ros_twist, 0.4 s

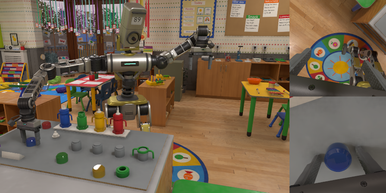R 414 -569 25, 0 0 -100, -50 -87 0, 76. L 337 386 371, 0 0 -100, 0 -100 0, 110. Base. Camera 1593 -222 571, -94 20 -27, 21 98 0

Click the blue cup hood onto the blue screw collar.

right_twist: {linear: {x: 0.000, y: 0.000, z: 0.000}, angular: {x: 0.00, y: 0.00, z: 0.00}}
right_gripper: {position: 0.040}
left_twist: {linear: {x: 0.000, y: 0.000, z: 0.000}, angular: {x: 0.00, y: 0.00, z: 0.00}}
left_gripper: {position: 0.110}
cmd_vel: {linear: {x: 0.000, y: 0.000}, angular: {z: 0.000}}
